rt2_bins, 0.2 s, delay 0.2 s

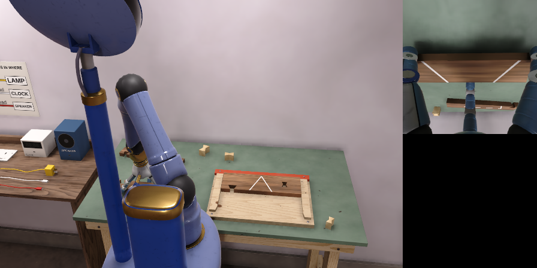R 415 215 31, 28 -1 -96, 52 84 14, 132, tips 0 -101 137, 93 55 131, -11 8 149. Base. Camera -867 -246 1051, 85 15 -50, 16 -99 -3

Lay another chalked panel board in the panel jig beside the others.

0 128 128 129 128 128 128 44 128 128 128 128 128 128 128 128 128 128 128 128
